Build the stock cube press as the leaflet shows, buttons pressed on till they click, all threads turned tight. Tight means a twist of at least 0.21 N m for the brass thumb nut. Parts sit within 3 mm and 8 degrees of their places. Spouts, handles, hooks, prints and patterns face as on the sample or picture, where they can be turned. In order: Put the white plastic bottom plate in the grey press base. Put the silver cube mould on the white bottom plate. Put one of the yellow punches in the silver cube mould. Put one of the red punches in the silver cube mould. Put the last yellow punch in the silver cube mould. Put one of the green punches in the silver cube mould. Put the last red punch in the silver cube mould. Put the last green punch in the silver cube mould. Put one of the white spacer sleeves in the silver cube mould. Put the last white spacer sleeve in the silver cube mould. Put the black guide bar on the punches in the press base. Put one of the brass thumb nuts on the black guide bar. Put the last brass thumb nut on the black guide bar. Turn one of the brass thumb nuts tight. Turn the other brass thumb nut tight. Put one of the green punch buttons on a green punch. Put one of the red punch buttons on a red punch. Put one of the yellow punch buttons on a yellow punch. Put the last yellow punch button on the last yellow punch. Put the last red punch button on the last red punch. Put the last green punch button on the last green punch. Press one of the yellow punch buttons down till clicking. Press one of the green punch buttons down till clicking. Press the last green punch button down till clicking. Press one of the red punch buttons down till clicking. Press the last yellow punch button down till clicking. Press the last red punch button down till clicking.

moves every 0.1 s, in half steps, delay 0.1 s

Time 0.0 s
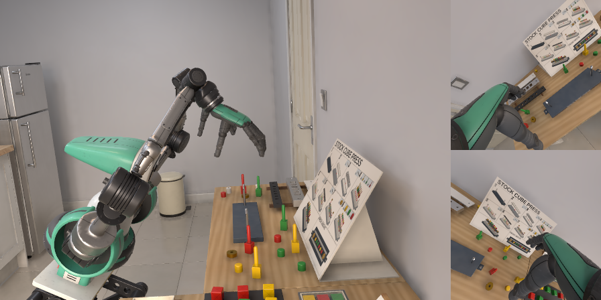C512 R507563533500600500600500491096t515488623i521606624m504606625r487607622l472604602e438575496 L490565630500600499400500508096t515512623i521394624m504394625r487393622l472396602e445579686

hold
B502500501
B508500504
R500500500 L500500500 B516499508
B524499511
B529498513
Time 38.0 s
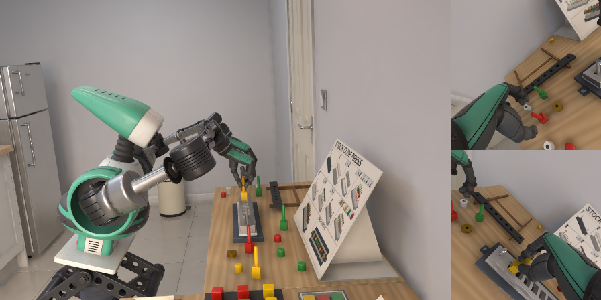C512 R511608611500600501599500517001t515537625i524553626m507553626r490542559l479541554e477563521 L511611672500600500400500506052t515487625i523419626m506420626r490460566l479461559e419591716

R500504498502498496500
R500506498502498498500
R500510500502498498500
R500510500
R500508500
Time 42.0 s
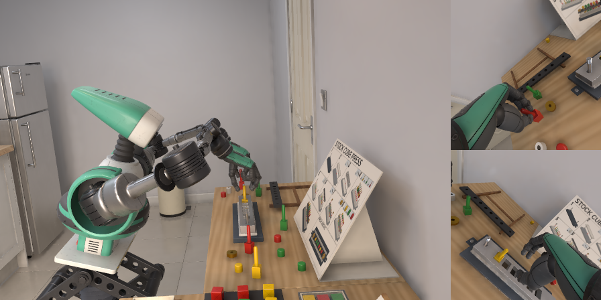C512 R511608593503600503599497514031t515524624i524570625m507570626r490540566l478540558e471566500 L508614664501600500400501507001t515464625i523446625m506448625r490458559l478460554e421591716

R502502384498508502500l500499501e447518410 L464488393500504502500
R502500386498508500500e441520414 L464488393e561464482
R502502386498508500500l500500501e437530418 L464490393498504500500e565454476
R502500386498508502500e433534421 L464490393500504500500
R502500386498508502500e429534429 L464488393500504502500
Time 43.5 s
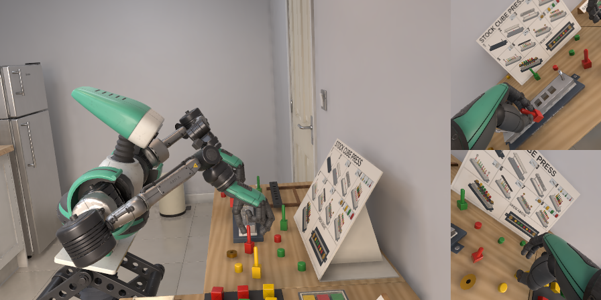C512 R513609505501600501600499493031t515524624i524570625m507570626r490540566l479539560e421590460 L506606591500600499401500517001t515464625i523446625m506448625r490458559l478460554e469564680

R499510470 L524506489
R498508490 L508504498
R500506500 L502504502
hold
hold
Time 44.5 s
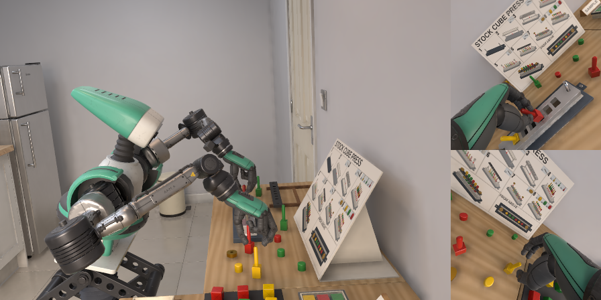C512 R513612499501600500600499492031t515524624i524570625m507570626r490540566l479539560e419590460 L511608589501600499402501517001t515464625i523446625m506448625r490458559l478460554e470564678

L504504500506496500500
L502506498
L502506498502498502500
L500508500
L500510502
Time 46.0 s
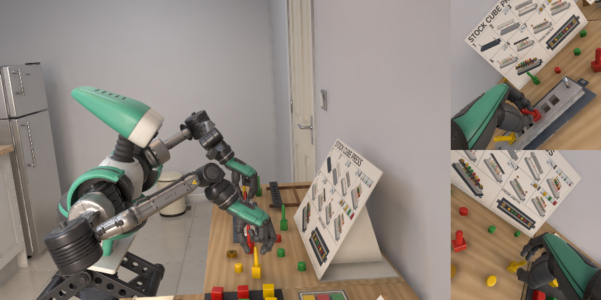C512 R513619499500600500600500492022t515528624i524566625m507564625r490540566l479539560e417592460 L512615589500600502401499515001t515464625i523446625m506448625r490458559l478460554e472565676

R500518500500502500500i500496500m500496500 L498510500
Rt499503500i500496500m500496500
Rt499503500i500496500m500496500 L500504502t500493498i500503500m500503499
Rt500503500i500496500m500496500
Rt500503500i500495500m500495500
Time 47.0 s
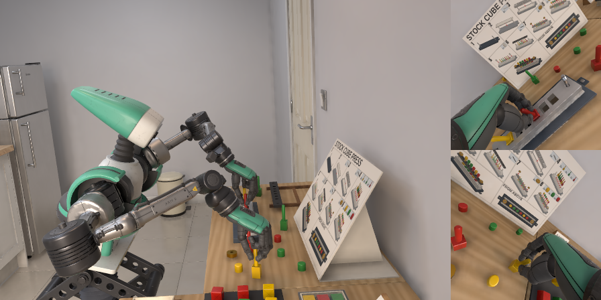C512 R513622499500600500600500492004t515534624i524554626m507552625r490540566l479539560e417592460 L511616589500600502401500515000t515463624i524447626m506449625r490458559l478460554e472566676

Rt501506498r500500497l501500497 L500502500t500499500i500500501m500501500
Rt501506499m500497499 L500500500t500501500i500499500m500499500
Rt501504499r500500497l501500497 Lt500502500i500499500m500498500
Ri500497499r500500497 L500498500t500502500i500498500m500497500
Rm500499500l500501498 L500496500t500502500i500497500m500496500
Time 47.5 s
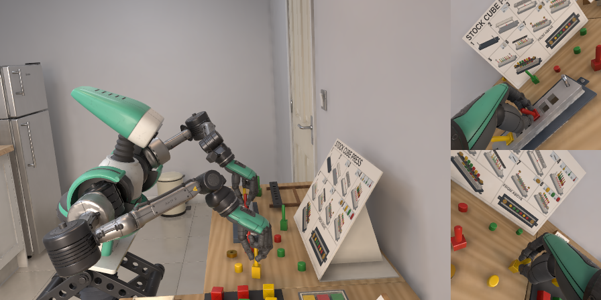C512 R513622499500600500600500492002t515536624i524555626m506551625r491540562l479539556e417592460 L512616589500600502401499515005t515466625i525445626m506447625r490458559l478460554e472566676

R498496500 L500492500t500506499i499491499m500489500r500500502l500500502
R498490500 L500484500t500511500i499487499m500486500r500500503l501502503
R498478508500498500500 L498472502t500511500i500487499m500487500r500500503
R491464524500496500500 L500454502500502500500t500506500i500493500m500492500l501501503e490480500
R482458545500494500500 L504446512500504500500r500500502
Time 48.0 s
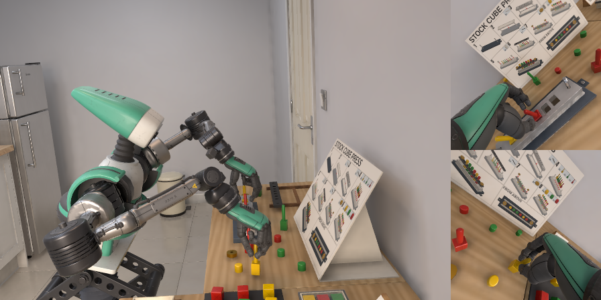C512 R513618501500600500600500493002t515536624i524554625m506551625r491540561l479540555e418591460 L512610589500600502401499516031t515477624i524430625m506431625r490459563l479461557e471564676

R473466575500494500500 L507454536500508500500
R466482597500492500500 L512472564500510500500r500500502l500500501
R462488607500492502500 L517490589498512500500l500500501
R460490607500492502500t500504499i499496499m500498499r499501499e546472512 L520502601498512500500r500501501l500500501e447536582
R460488607500492502500 L520508605500514500500e441538580
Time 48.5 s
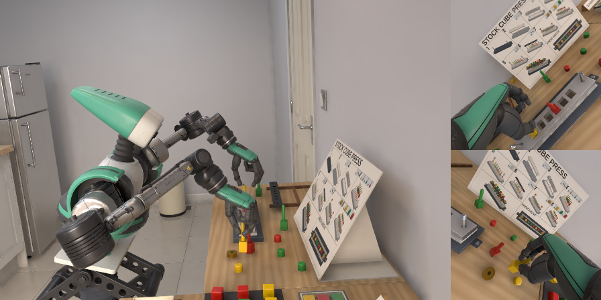C512 R504613524500600500600500499001t515536624i524554626m506551625r490541561l479540555e427587461 L515604606500600501403500524033t515477624i524430625m506430625r490459565l479461559e462568691

R462488605500492500500t500505499l500500499 L520508603500514500500r500501501e439540572
R462490605500492500500t501505499m500498499r500501499 L520508603500512500500e440542564
R462490605500492500500 L522508605500512500500e438538556
R462488605502492502500 L522508605500512498500
R464490603502494502500 L520508605498512500500
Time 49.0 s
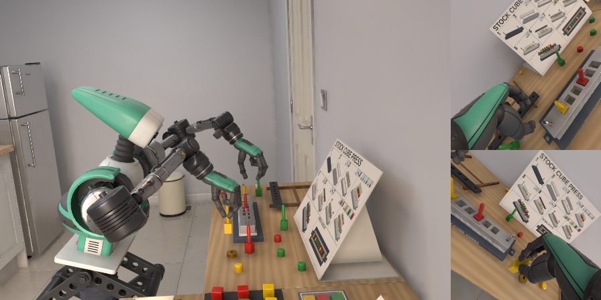C512 R495610551500600499600500506001t515536624i524554626m506551625r490542560l479540554e444575469 L520606632501600501406500535033t515477624i524430625m506430625r491460566l479461559e447578706

R474490601500492500500 L520508605498514500500
R497490592500492500500e569456571 L522508603500514500500
R537490577502492502500e558468564 L520510599500512498500
R570492563502492502500t501504499 L517508583500510498500
R586494553502492500500t501505499 L512510554500506500500
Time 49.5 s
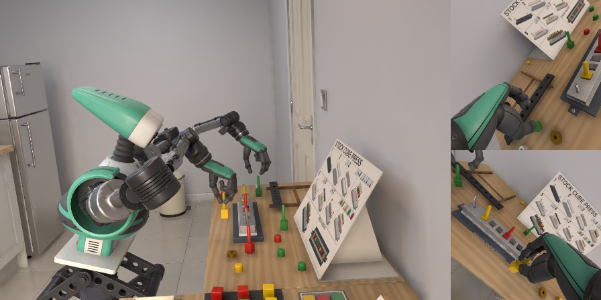C512 R498607573499600499599502513001t515536624i524554626m506551625r490542560l479540554e461566486 L525609657501600500411501545033t515477624i524430625m506430625r491460566l479461559e436585712

R580498543 L507512528500504500500
R557502528500496498500i498496498 L502510510
R532506513r500500499 L500506502
R512506502t501504499i499496499
R504504500r499500500
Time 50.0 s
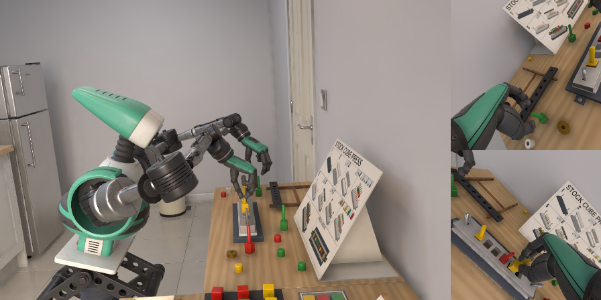C512 R511608580499600499599501516001t515536624i524554626m506550625r490542559l479540554e467567493 L526611661501600500412501547033t515477624i524430625m506430625r491460566l479461559e434587713

R500502498r500500501
Rl500500501
Rm500499500
hold
R500500500502500500500
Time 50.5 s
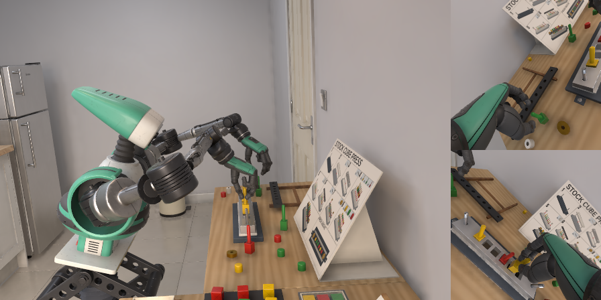C512 R511609580499600499599501516001t515536624i524554626m506551625r490542560l478540555e467567493 L526611661501600500412501547033t515477624i524430625m506430625r491460566l479461559e434587713

hold
R500500500504500500500
R498500498506502498500
R498502498506502498500
R498504500504502498500
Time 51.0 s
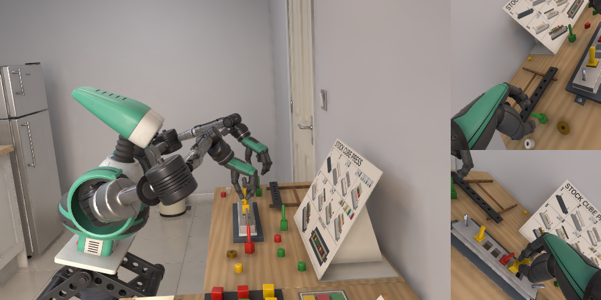C512 R511609580500600503599500515001t515536624i524554626m506551625r490542560l478540555e467568491 L526611661501600500412501547033t515477624i524430625m506430625r491460566l479461559e434587713

R500506500
R500508500
R500508500
R500506500
hold
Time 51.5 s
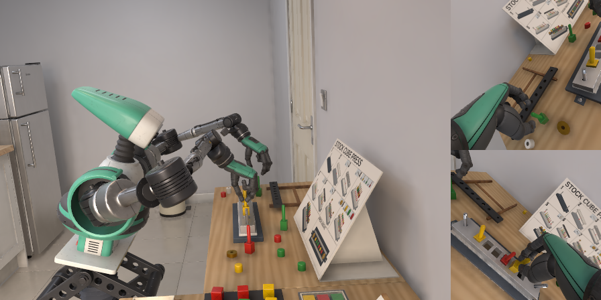C512 R511611580500600504599499514001t515536624i524554626m506551625r490542560l478540555e467569491 L526611661501600500412501547033t515477624i524430625m506430625r491460566l479461559e434587713

hold
R498500500
hold
hold
R500504500 L498518500502500502500t500496500i500505500m500504500
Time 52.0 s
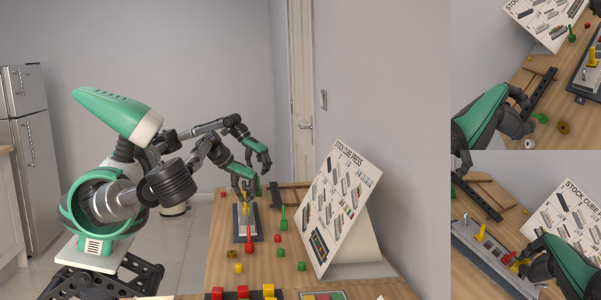C512 R511611580500600504599499514001t515536624i524554626m506551625r490542560l478540555e467569491 L526611661501600500412501547033t515477624i524430625m506430625r491460566l479461559e434587713

R500510500e500500500 L498536500t500495500m500505500
R500518500500502500500 L498546500i500505500
R498520500500502498500 L500542500t500496500i500505500m500505500
R498520500 L500532500t500496500i500505500m500505500
R500512500 L500518500t500496500i500506500m500505500
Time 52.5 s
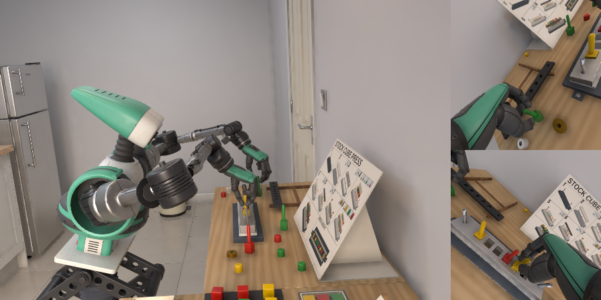C512 R511615580501600504599498513001t515536624i524554626m506551625r490542560l478540555e467570491 L526621661500600501411500547018t515471624i524438626m506437625r491460566l479461559e433588714

Lt500496500i500506500m500505500
Lt500496500i500506500m500505500
Rm500499499 Lt500496500i500506500m500505500
L500500500t500496500i500506500m500505500
Lt500496500m500505500
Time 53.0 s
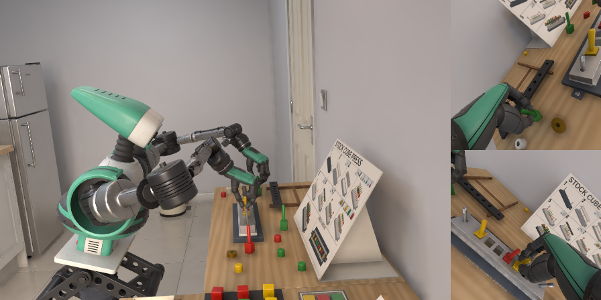C512 R511616580501600504599498513001t515536624i524554626m506550625r490542560l478540555e467571491 L526621661500600501411500547005t515465624i524446626m506445625r491460566l479461559e433589714

Rt500505498 Lt500499500m500503500
Rr500500499l501500499 Lt500496499i499503499m500501499r500500499
L500502500t500494498i499504498m500501498r500500497l500500498
Rt501504499 Lt501492498i499505499m500503499l501500497
Rr500500501l500500501 L500500500m500504499r500500497
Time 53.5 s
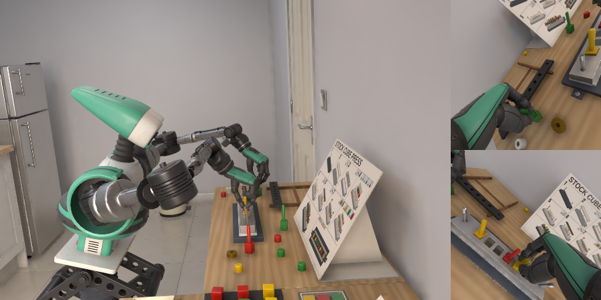C512 R511616580501600504599498513001t515536624i524554626m506550625r490542559l479540554e467571491 L526622661500600501412500547001t515464624i524449626m506446625r491460563l479461558e433589714

Lr500500497l501499497
hold
Rt500502499i499498499m500499500
Rt500501500i500501500m500500501r500500499l500500499 Lr499499498l500499499
R500498498t500499500m500501500 L500496500
Rt500498500i500502500m500502500 L500488500
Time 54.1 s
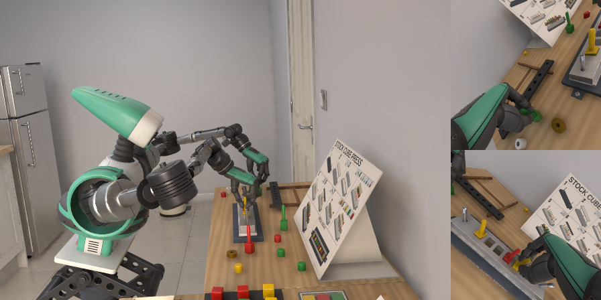C512 R511616580501600504599498513003t515535624i524555626m506551625r490541560l478540554e467571491 L526622661500600501412500547001t515464624i524449626m507446626r490459560l479460554e433589714

R500496500t500498500i500502500m500503500 L498472492500498500500
Rt500497500i500503500m500504500 L495454478500494500500
R498490500t500492500i500510500m500512500r500500502l500500502 L490444454500492500500
R498484500t500487500i500514500m500517500r500499504 L483446427500490500500e531472487
R498472494t500488500i500513499m500516500r500499505 L479450409500490500500
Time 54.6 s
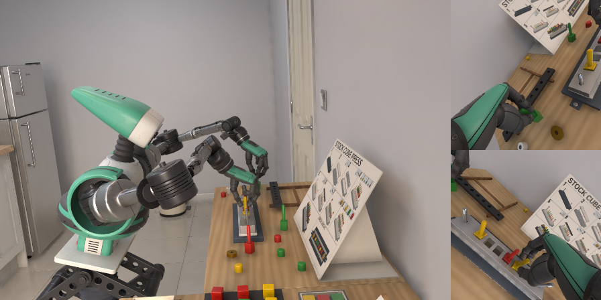C512 R511614580501600504599498513022t515526624i524565626m506563625r490541561l478540555e467570491 L524611653500600501409500542001t515464624i524449626m507446626r490459559l479459554e437585712

R498462488t500494500r500499503l500500502 L476454403502490500500
R495464468500498502500t500499500r500500502 L476458403502490500500e549462470
R492468440498496500500t500501500r500500502 L478456403500490500500e549454464
R487476415498494500500l501500502 L478454403500488500500e552452458
R484482403498494500500l501499502 L478456401500488502500e554452450
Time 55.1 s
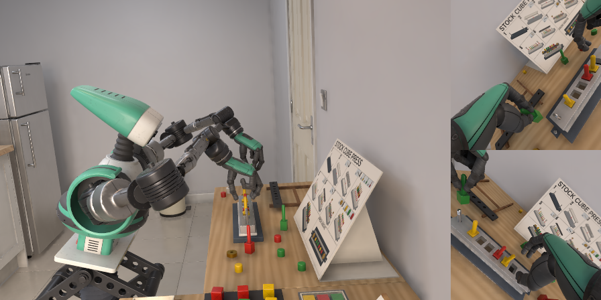C512 R509606569501600503599499516036t515521624i524572625m506572625r490540566l478540558e459571482 L518600628500600501406500533001t515464624i524449626m507446626r490459559l479459554e450575704

R484480399498494500500e423524431 L478452401500490500500e552446442
R484484399498494502500e420528437 L478456403500490500500e548446436
R484482399498492502500e420530445 L478456405500490500500e545448432
R484486399498492502500 L478464407500490500500e541450426
R486484399498494500500 L483488423500490500500e530464441
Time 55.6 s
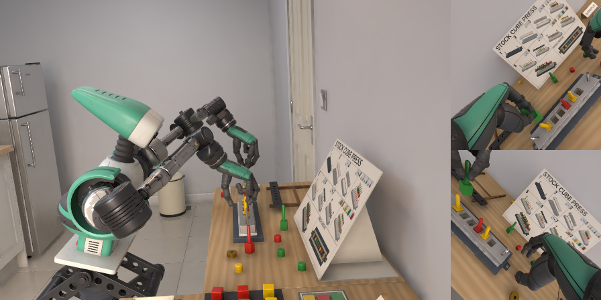C512 R505602543500600502598499522036t515521624i524572625m506572625r490540566l479539559e439579466 L513589603500600501403499524001t515464624i524449626m507446626r490459559l479459554e462561687

R486484401496494500500 L488530450500490500500e521486463
R487486415 L495566478498488500500
R492488440498496502500 L496588494498490500500
R495492464 L498580500500492500500
L500558500
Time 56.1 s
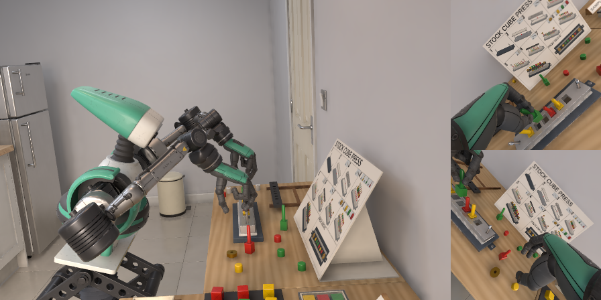C512 R503599524500600501597500526036t515521624i524572625m506572625r490540566l479539559e425585461 L511604596500600501401499516001t515464624i524449626m507446626r490459559l479459554e466563683

L500532500500498500500
L498516502
hold
R500500500 L500500500
hold
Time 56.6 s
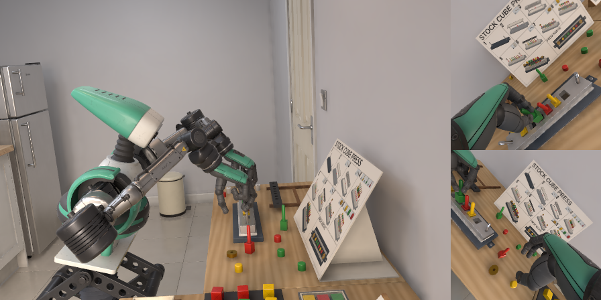C512 R502599524500600500597500525036t515521624i524572625m506572625r490540566l479539559e425585461 L511608596500600501401500515001t515464624i524449626m507446626r490459559l479459554e467565683

hold
Lt502493498i499503499m499504498r500499499
hold
L500500500500502500500
L500502500500506500500
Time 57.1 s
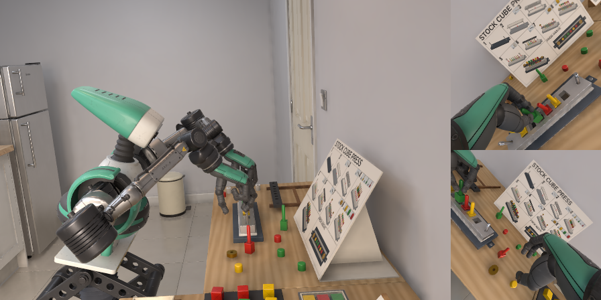C512 R502599523500600500597500525036t515521624i524572625m506572625r490540566l479539559e425585461 L511608596500600501401499515000t516463624i525449626m506447625r490458559l479459554e467565683

L500502502498510498500
L500502502498508498500
L500504500500506500500
L500506498e498496502
L500510500500502500500
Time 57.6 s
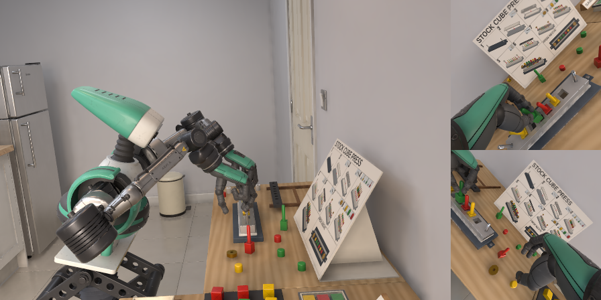C512 R502599523500600500597500525036t515521624i524572625m506572625r490540566l479539559e425585461 L512609596500600501402500521000t516463624i525449626m506447625r490458559l479459554e467566684

L498508500
L498508502t500494498
hold
hold
hold
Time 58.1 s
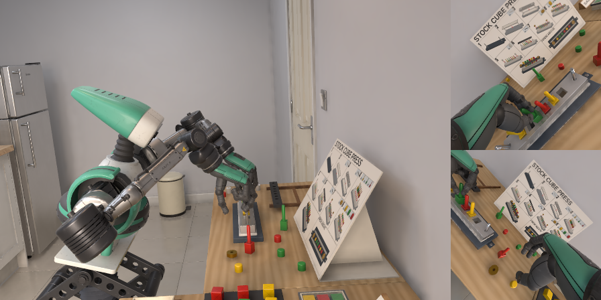C512 R503599523500600500597500525036t515521624i524572625m506572625r490540566l479539559e425585461 L511611596500600501402500521000t516463624i525449626m506447625r490458559l479459554e467566685

L500504500498500500500
L498510500
L498518502496502498500
L498520502496502498500
L498518502
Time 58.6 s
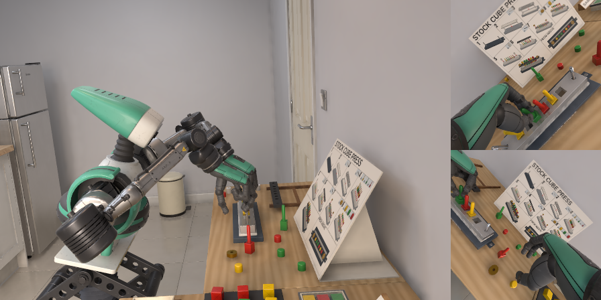C512 R502599523500600500597500525036t515521624i524572625m506572625r490540566l479539559e425585461 L511614596501600498403502522000t516463624i525449626m506447625r490458559l479459554e466568686

L498510500
hold
hold
R504502504500506500500t500501500i499501500 Lt500497499i499502499m500502499
R508508510500516498500t500506499i499499500m500498499r500500498l500500499 L500500500t500499500i500499500m500500501
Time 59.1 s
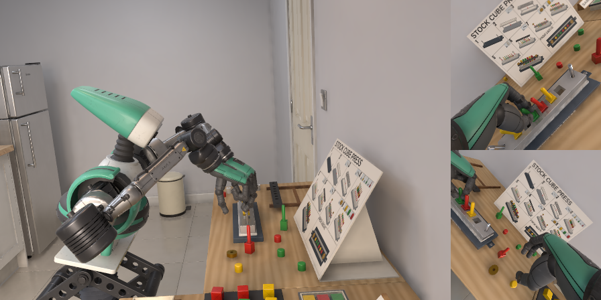C512 R503599524500600500597500524036t515521624i524572625m506572625r490540566l479539559e426585461 L511615596501600498402502522000t516463624i524449626m506447625r490458559l479459554e466569687

R511514516500528500500t500502500m500498500r499500500l500500501 L500498500t500501500m500499500
R513518521500536500500t500502500i500500501m500499500l500500501 Lt500501500i500498500m500498500
R515520523500540500500t500504500i500499500m500498500r500500498l500500498 L500496500t500502500i500498500m500497500
R517522525500540500500t500499500i501500500m500500501r501500500l501500500 L500494500t500503500i500497500m500497500
R517520525500542500500i500498500l500500501 L500486500t500508500i500488500m500490500r500500502l500500502
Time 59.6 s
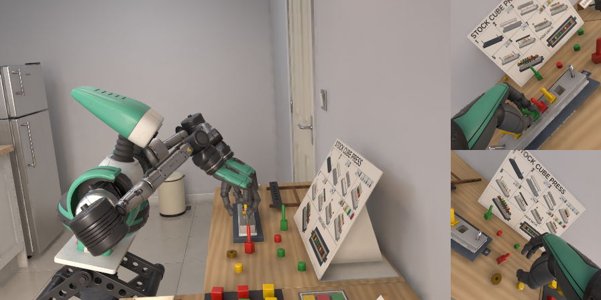C512 R506604529500600501600500494029t515526624i524571625m506570625r490540565l479539558e434582464 L511615596501600498402502522006t516466624i525446626m506444626r490458559l479459554e466568687

R517520523500542500500r500500501 L500476502t500513500i500484500m500486500r500501505l500500503
R515520523500540498500i500499500e549476528 L499464514t500513500i499484500m500486500
R515522523498538498500e549476530 L497458530t500507500r500502503
R509520516498530500500 L492464562500502500500t500502500r500500502l500500502e456504548
R506518510500518500500 L487476590r500500502e439518566
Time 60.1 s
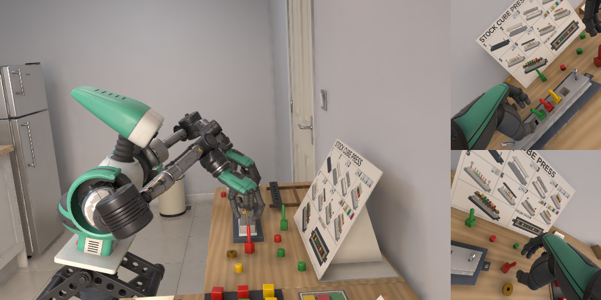C512 R510609534501600500592499462032t515523624i524570625m506571626r490540566l478539560e446577470 L510607602501600498403502523037t515479624i524427626m506428625r490460564l479460557e462568691

R502512506500508500500 L486478606500502500500e425530577
R500510502 L484484609502502500500r500500501l500501501e421538571
L486484610e418538563
L486484610502502502500
L486484612502502502500l501501501
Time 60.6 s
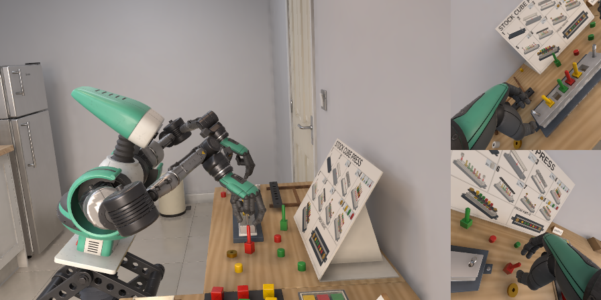C512 R511611535501600500591499458032t515523624i524570625m506571626r490540566l478539560e447577471 L507603630502600498403502524037t515479625i524427626m506428625r490460566l478460559e441577709

L486486612502502502500
L486484610502502502500
L486486606502502502500
L489488586
L492492560
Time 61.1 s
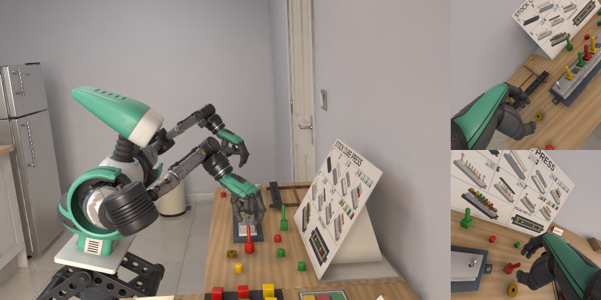C512 R511611535501600500591499459032t515523624i524570625m506571626r490540566l478539560e447577471 L503599657500600499403500526037t515479625i524427626m506428625r490460566l479461560e423588716

R500500500 L497494530
hold
hold
hold
R498518502502500500500t500502500i500498500m500496499 L500500500
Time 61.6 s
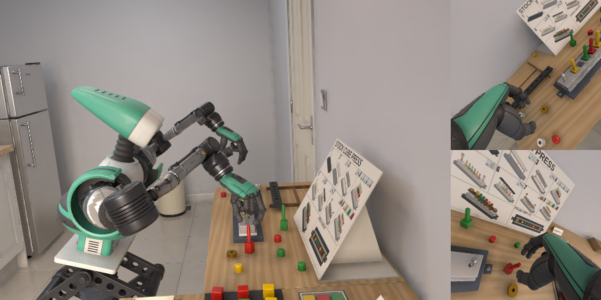C512 R511611535501600500591499459032t515523624i524570625m506571626r490540566l478539560e447577471 L503599661500600500403500526037t515479625i524427626m506428625r490460566l479461560e421589716

R498536502t500504500i500495500m500494499
R498546500
R500542500t500504500i500495500m500495500
R500532500t500503500i500495500m500496500
R500518500t500503500i500495500m500496500
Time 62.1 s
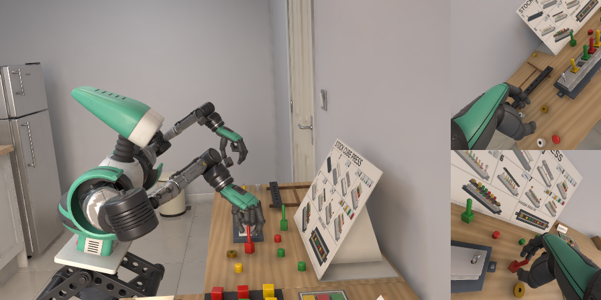C512 R511621535500600501591500459020t515528624i524563625m506563625r490540566l478539560e447580470 L503599661500600500403500526037t515479625i524427626m506428625r490460566l479461560e421589716

R500508500t500503500i500495500m500496500
Rt500504500i500495500m500496500
Rt500504500i500495500m500496500
Rt500504500i500495500m500496500
Rt500504500i500495500m500496500
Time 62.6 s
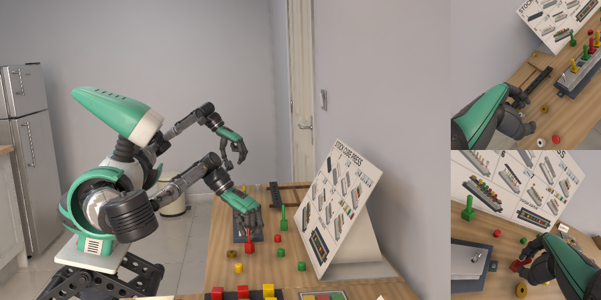C512 R511622535500600501591500459008t515534624i524556626m506557625r490540566l478539560e447581470 L503599661500600500403500526037t515479625i524427626m506428625r490460566l479461560e421589716

Rt500504500i500495500m500495500
Rt500504500m500495500
R500498500t500502499i499498499m500499499
R500490500t500506498i499497498m500499498r500500498l501500498
R498478500500498500500i499498499r500500497
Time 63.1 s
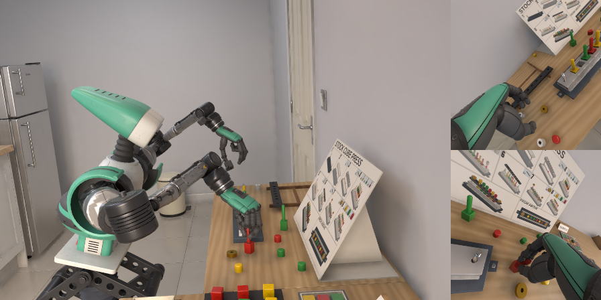C512 R511621535500600501591500459002t515536624i524552625m506554625r490540565l478539560e447580470 L503599661500600500403500526037t515479625i524427626m506428625r490460566l479461560e421589716

R496450504500488500500i499497499m500497499r500500497l501500497
R492430512500478500500t500504499r500500497
R475434537500472500500r500501498l500500498
R458454564500468500500l500501498e509470514
R451472584500466500500r500501499
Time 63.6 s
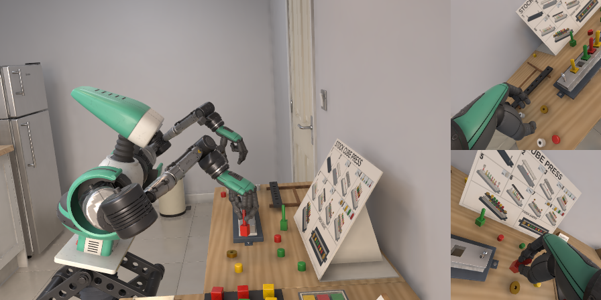C512 R506608542500600501597500476002t515536624i524552625m507554625r490541561l479539556e447576471 L503599661500600500403500526037t515479625i524427626m506428625r490460566l479461560e421589716

R458480592500466500500
R492486596500466500500t501506499
R526488595500466500500r499501499l500500499
R547494590500468502500t501506498e558482556
R549502576502470500500r500500499e546490550
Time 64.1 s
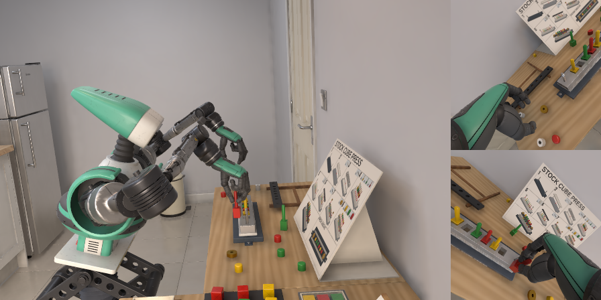C512 R506605566500600500600500506002t515536624i524552625m507554625r490542560l479540554e459570482 L503599661500600500403500526037t515479625i524427626m506428625r490460566l479461560e421589716

R534514549502478500500r500500499
R517522523502486498500
R506518504
R502510500t500504499i500498500
R500504500
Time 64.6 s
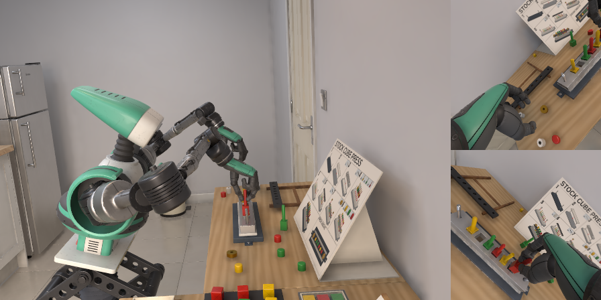C512 R511608572500600501599499517002t515536624i524552626m507554625r490542559l478540554e463571486 L503599661500600500403500526037t515479625i524427626m506428625r490460566l479461560e421588716

Rr500500501
hold
hold
R500500498
R500502498502498500500
R500504500504498498500
